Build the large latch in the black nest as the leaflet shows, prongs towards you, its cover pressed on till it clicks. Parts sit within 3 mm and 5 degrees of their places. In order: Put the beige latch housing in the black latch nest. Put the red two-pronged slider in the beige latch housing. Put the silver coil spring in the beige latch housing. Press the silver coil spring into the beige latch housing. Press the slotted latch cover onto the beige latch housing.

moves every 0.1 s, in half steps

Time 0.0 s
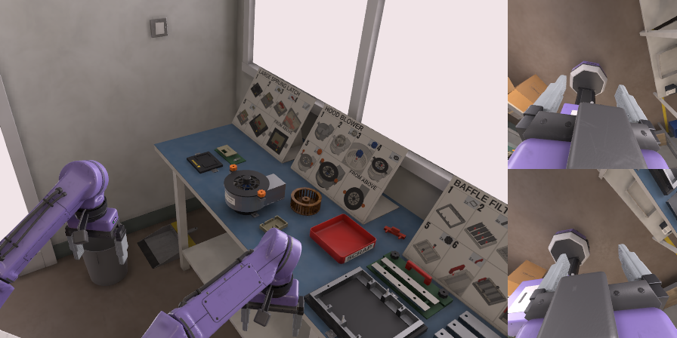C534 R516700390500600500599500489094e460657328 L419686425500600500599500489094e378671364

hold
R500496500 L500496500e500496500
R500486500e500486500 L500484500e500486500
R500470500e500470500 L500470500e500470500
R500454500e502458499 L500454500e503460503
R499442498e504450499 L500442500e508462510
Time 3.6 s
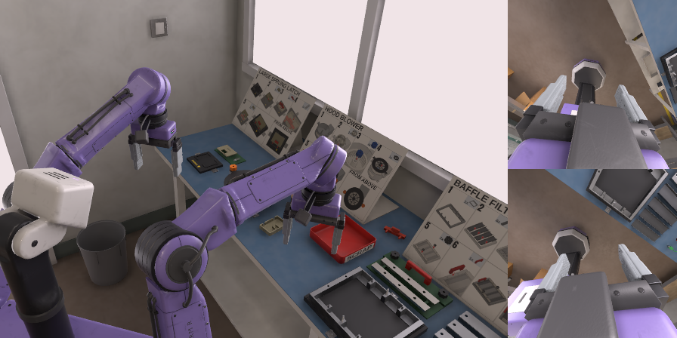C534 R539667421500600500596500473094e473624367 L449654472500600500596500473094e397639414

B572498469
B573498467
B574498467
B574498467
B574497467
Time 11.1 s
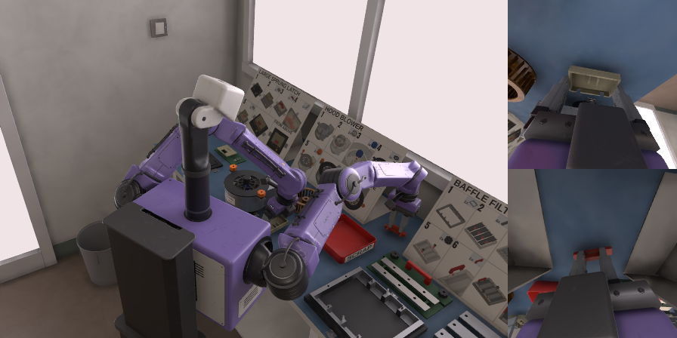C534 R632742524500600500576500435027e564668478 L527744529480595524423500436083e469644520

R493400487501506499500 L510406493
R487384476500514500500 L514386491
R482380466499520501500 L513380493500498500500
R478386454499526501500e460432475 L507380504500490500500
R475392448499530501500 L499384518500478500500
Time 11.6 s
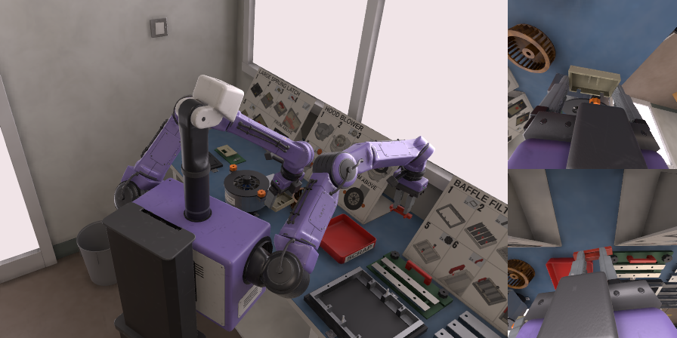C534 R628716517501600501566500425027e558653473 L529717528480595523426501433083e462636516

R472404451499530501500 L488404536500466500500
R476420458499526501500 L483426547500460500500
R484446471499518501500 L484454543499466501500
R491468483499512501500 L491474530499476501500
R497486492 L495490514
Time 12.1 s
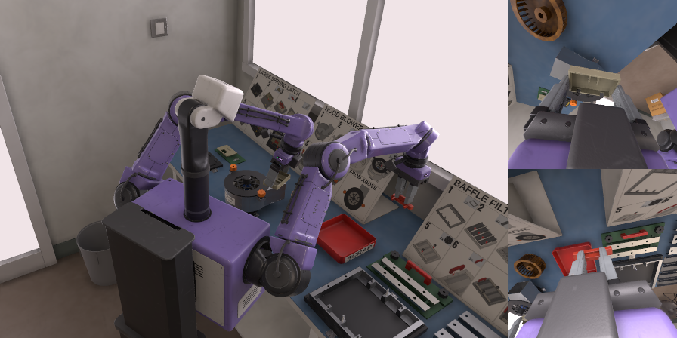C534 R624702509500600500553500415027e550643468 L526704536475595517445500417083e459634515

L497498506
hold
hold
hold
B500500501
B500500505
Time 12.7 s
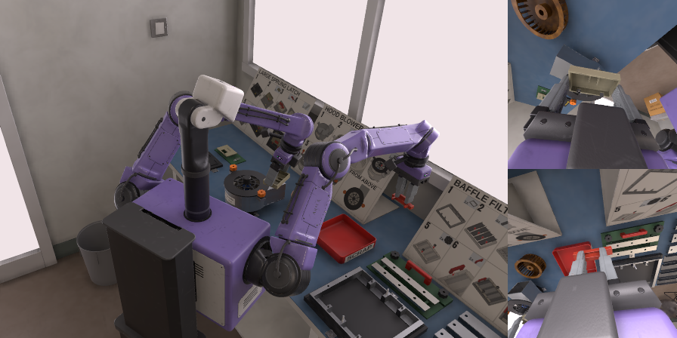C534 R624701509500600500553500415027e550643468 L526704537475595517445500416083e459634515

B500500512
B500500521
R497498503 L497500503500498500500 B500500529
B500500538
B500500546
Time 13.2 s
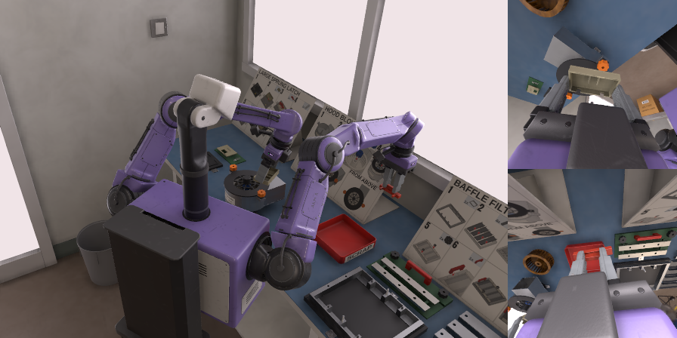C534 R616701525500600500561500421027e548643475 L516704543473595514455500411083e453634514

R497500503 B500500553
B500500559
L497498500 B500500565
B500500570
B500500575
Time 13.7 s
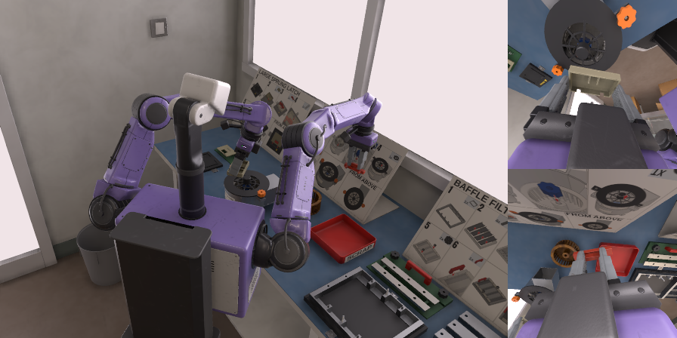C534 R592701558500600500578500437027e538643493 L491703552470595507476500403083e436634510

L498500501 B500500579
B500500582
B500500584
R497498499 B500500585
B500500585
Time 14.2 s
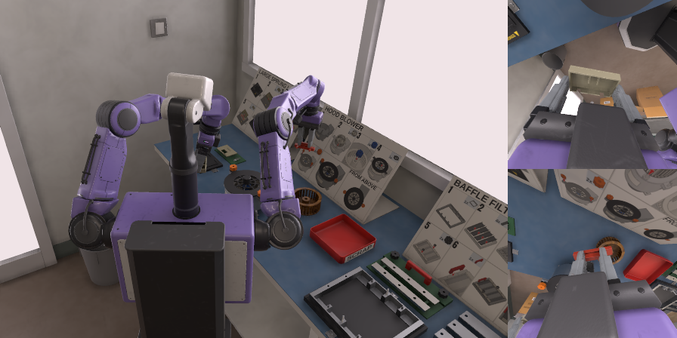C534 R551701591500600500593500464027e519643512 L456704554469595498507500400083e417634498

B500500584
B500500583
R500500500 B500500580
B500500577
B500500572
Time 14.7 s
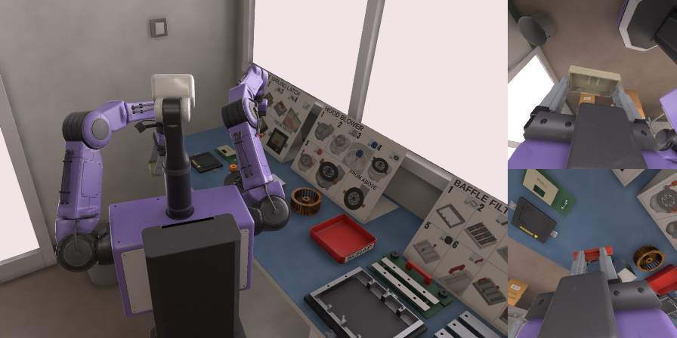C534 R503701609500600500600500493027e496643525 L423704547471595489536500407083e403634481

B500500567
B500500561
R502500498 B500500555
B500500548
B500500540
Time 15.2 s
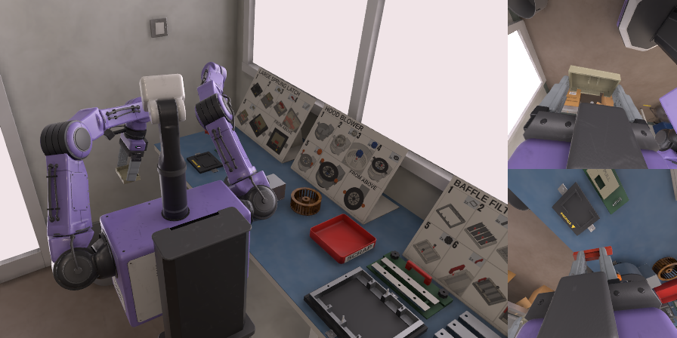C534 R468701613500600500599500513027e477643530 L403704536474595484554500416083e395634467

R502498501 B500500532
R504498501 L504498501 B500500524
B500500516
R504500500 L504500502
B505500501
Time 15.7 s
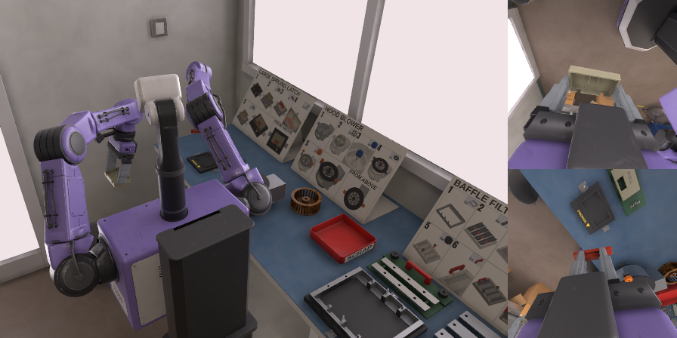C534 R457701613500600500598500520027e470643530 L397703532475595482559500420083e394634461

B513500499
B523500500
B533500500
R496504505 B542500500
B550500500
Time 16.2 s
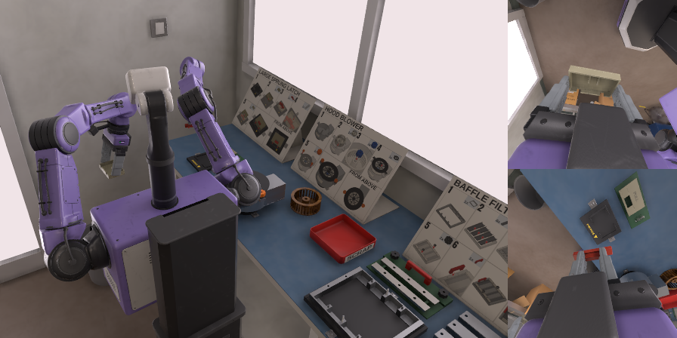C534 R448701626500600500598500520027e462643541 L388703545475595482559500420083e386634472

B557500500
B563500500
B567500500
B569500500
B570500500
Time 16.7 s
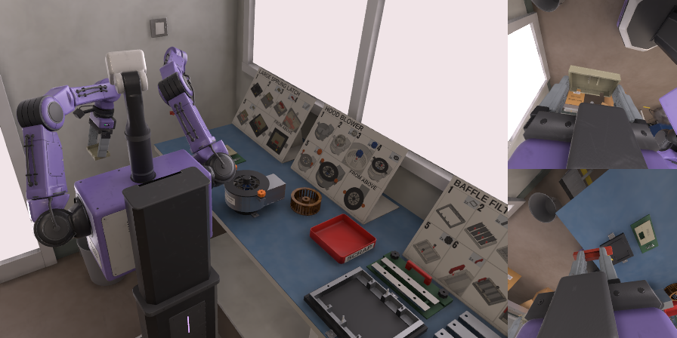C534 R429701655500600500598500520027e443643569 L368704573475595482559500420083e367634500

B570500501
B569500501
B565500500
B560500500
B553500500
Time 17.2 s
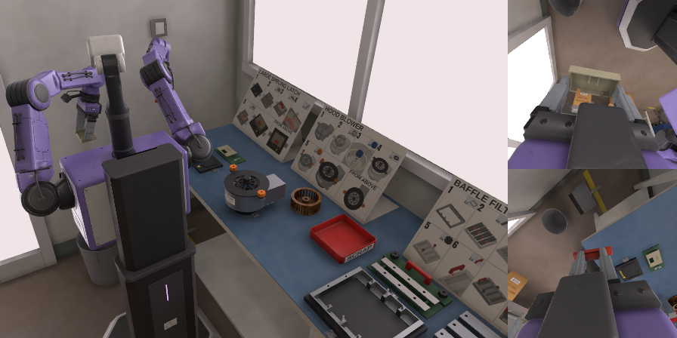C534 R408702683500600500598500520027e423643597 L348704602475595482560500420083e347634528

R502496496502500501500 B546500500
B537500500
B528500500
B518500500
B508500500
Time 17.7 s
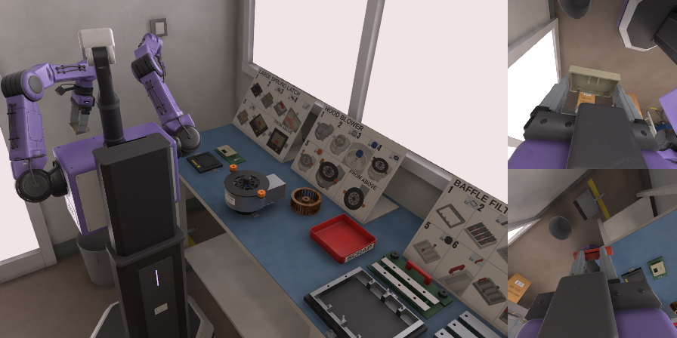C534 R399702696500600500598500520027e412643612 L339704614475595482560500420083e336634543

B502500497
B500500489
B500500479
R504502502 L501500503 B499500471
B500500463
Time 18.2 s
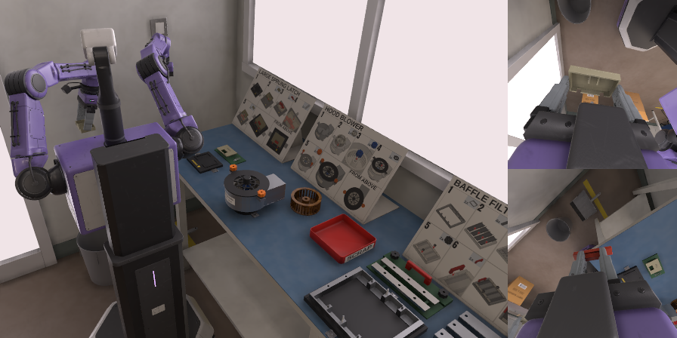C534 R411701696500600501599500514027e417643612 L345704618474595484554500416083e337634547

B500500455
R503498499 B500500447
L502500501500502500500 B500500441
B500500435
R502500500 B500500430
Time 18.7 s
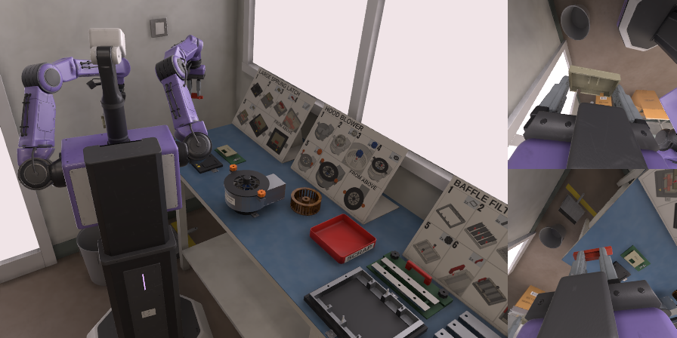C534 R447701691500600501600500492027e434642608 L367704629471595490534500406083e343634561

R502500498 B500500425
B500500421
B500500418
B500500416
B500500415
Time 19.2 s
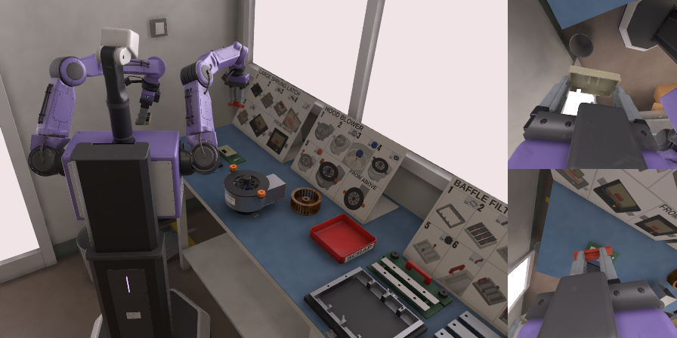C534 R495701672500600501593500463027e457642597 L400704637469595498505500400083e357634578

B500500415
B500500416
B500500418
B500500420
B500500424
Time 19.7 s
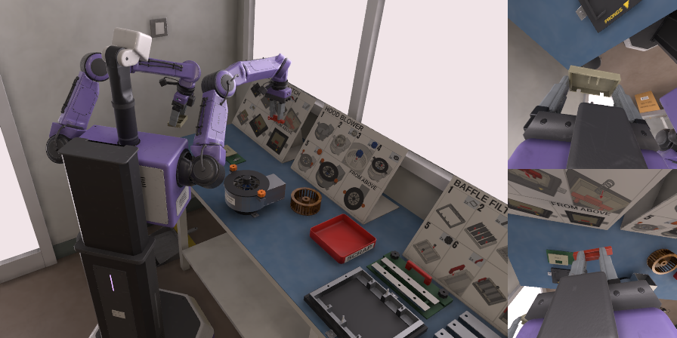C534 R535701639500600501578500437027e477642578 L434704634470595508475500403083e375634590

B500500428
B500500434
B500500440
B500500446
B500500453
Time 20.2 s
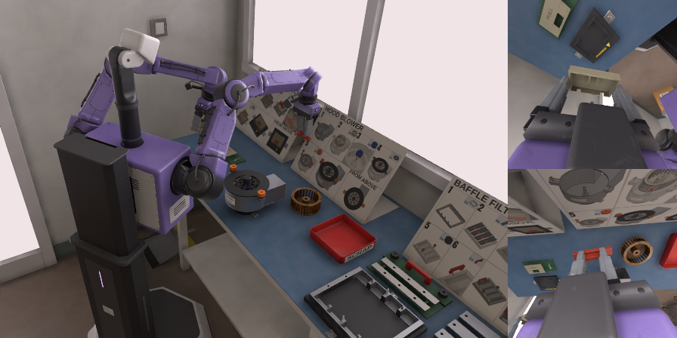C534 R558701607500600501562500421027e488642560 L458703625473595514454500411083e392634596

R498500501 B500500461
B500500469
B500500478
R497498503 B500500487
R499498504 L496500501 B500500495
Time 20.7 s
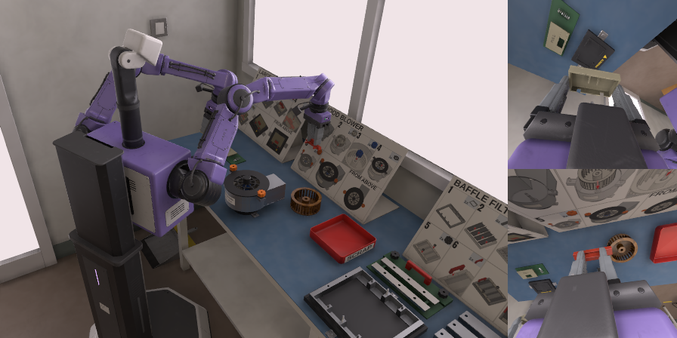C534 R565701594500600501554500416027e491642552 L467703620474595517446500416083e400634597

hold
R499500501
hold
hold
L500500500500498500500
L497508503500492500500
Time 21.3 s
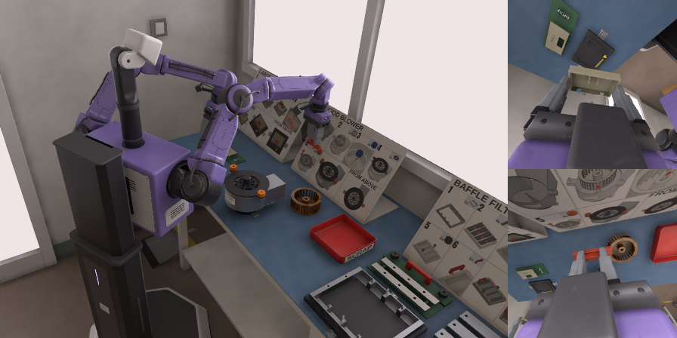C534 R564701594500600501555500416027e492643552 L466704620474595517447500415083e399634597

L493520507500480500500
L486542511500462500500
L482560516500444500500
L477574520500430500500
L479580521500424500500
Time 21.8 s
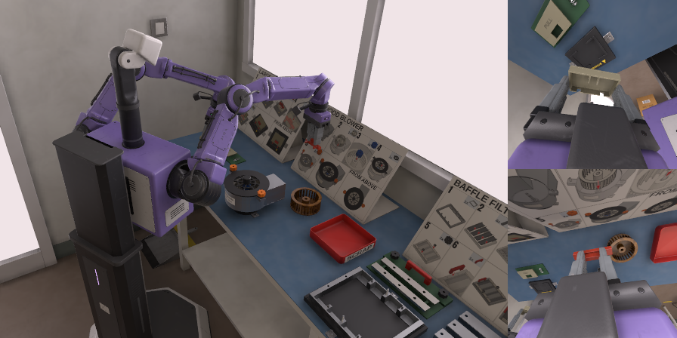C534 R564701594500600501555500416027e492642552 L463714623470595507478500403083e402636598

L479584521500424500500
L482584518501424499500
L482584516501426499500
L486580511501432499500
L492566509500446500500
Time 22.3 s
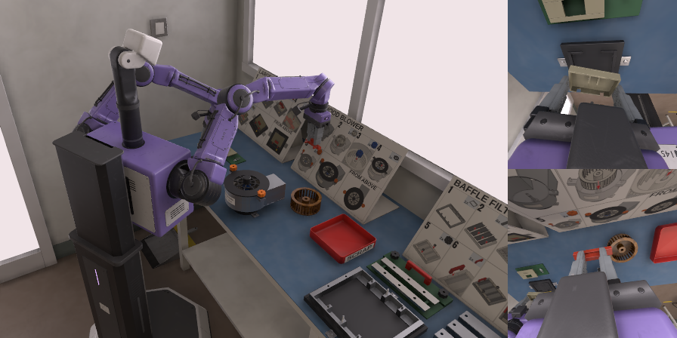C534 R564701594500600501555500416027e491642552 L459734627471595489537501407083e407642603

L496550504500460500500
L499528501500476500500
L500514500
hold
hold
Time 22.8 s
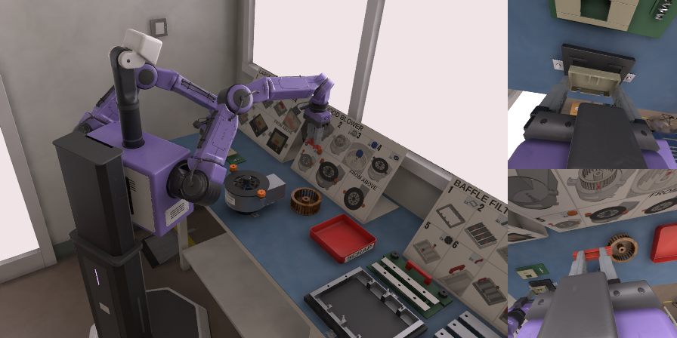C534 R564701594500600501555500416027e492643552 L459741628474595484555501416083e409645605

hold
L501500499
L503504497501498499500
L503508497e499504507
L501512499e496506513
L500512500e494508517
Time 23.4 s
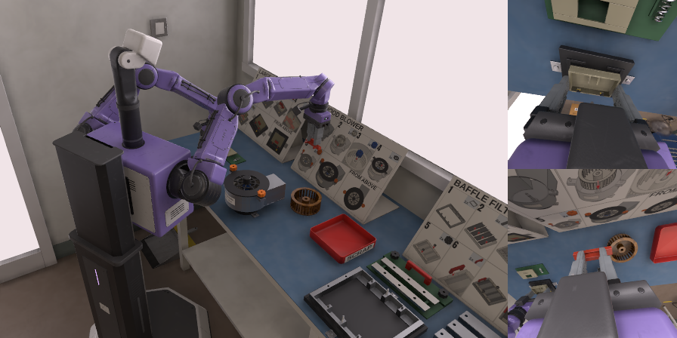C534 R564701594500600501555500416027e492643552 L459742627474595484555501417083e409645605

L500512500e496508516
L500512500e497508514
L500510497
L500508500
hold
L500500500
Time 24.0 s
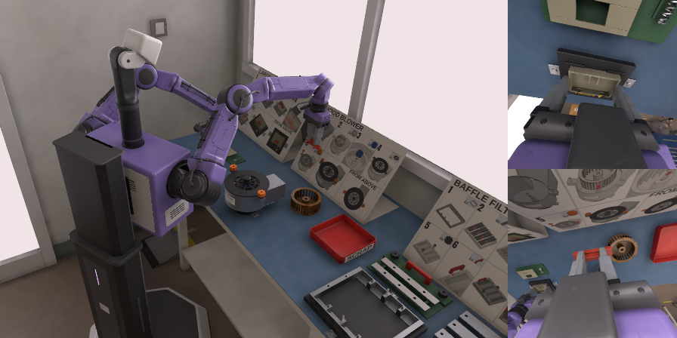C534 R564701594500600501555500416027e492643552 L459744627474595484555501417083e408647608

hold
hold
hold
hold
hold
L500500500500500500511
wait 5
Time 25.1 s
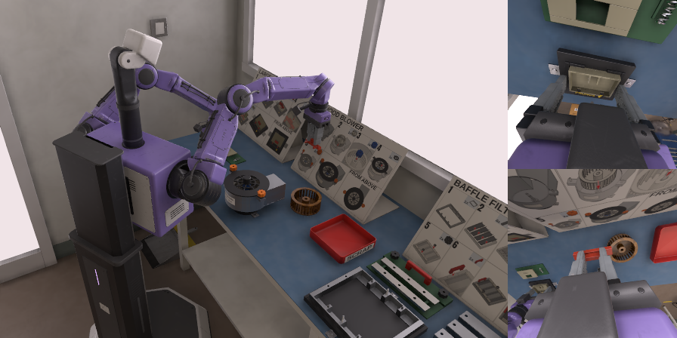C534 R564701594500600501555500416027e492643552 L459744627474595484555501417094e408647608

hold
hold
R486502503 L494472503
R466506509 L487444507501500499500
R435514517 L465422521503500494500
R410518523e442472490 L441420534504500493500
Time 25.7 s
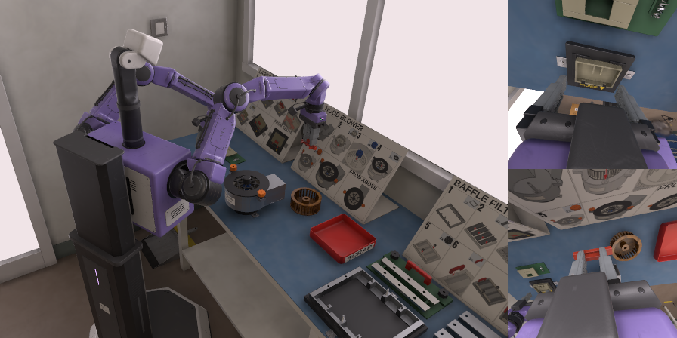C534 R559703596500600501555500416027e487641552 L457736629476596485555501417094e404642607

R391522530e442464476 L420432550506500491500
R383524533e450462465 L410448557507500490500
R383526533e457466466 L404462560508500489500
R383526533e467470465 L403470561508500489500
R383526533e476474468 L401474563508500489500
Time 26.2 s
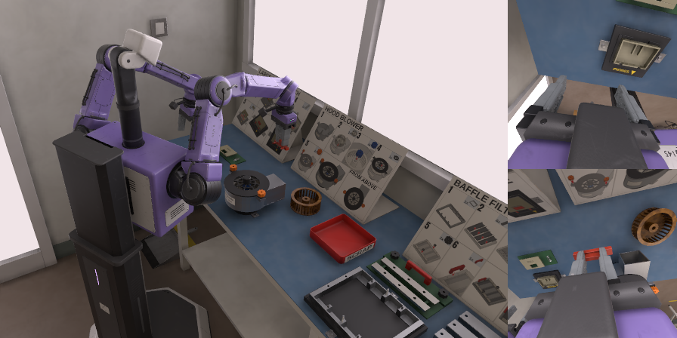C534 R533709603501600500554500416027e474633546 L437724642485598490555500417094e383631606

R381526532e484480470 L400476564508500489500
R383526533e491484475 L404478568508500489500
R383526533e497488480 L408482570508500489500
R383526533500498503500e504492487 L414488567508500489500
R383526533e508496494 L418498560507500490500
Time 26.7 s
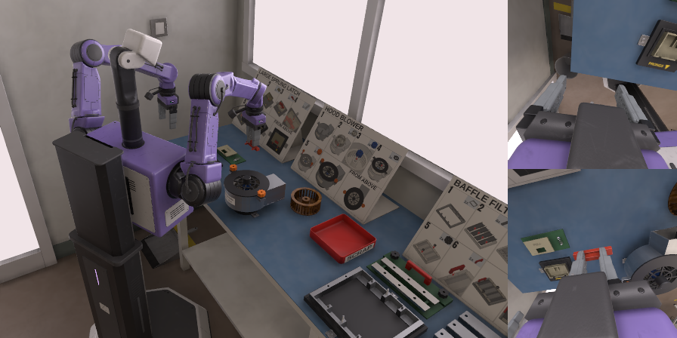C534 R505715611501600500555500416027e472630540 L415719658495600496555500417094e362630607

R384526532e513502501 L434512539506500491500
R384528532e513506510 L453522516506500494500
R384528532e514512517 L476520502
R386528533e511516525
R390532532e513522532
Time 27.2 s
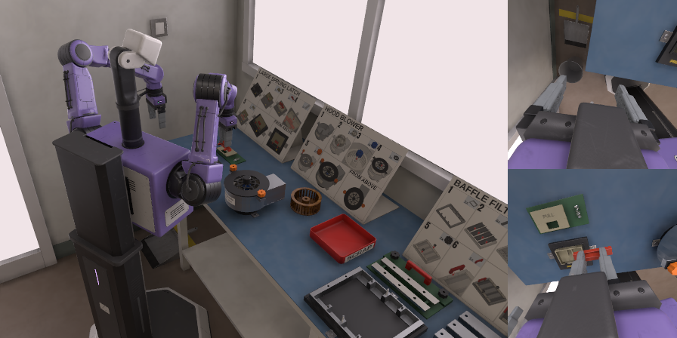C534 R478722619500600500555500417027e474632543 L405723662500600500555500417094e353631608

R397538530e514528540
R408548525e507532544
R424556520e502536544
R449558514e503534537
R472552509e504528530
